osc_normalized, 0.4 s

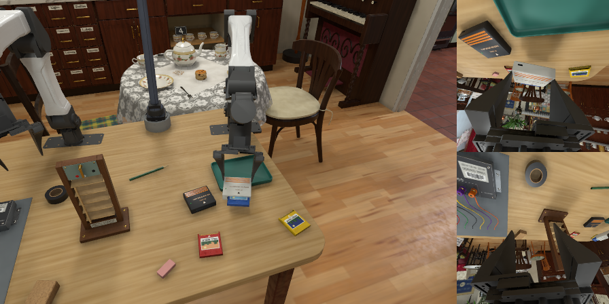R 379 -286 175, 29 25 -92, -59 80 3, 75. L 424 242 85, 56 -13 -82, 22 97 0, 74. Camera 987 123 630, -77 12 -62, 15 99 1

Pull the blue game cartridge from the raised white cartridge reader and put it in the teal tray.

[-0.073, 0.343, 0.051, 0.118, -0.117, 0.414, -1.00, -0.260, -0.098, 0.053, 0.013, -0.003, -0.422, -0.81]
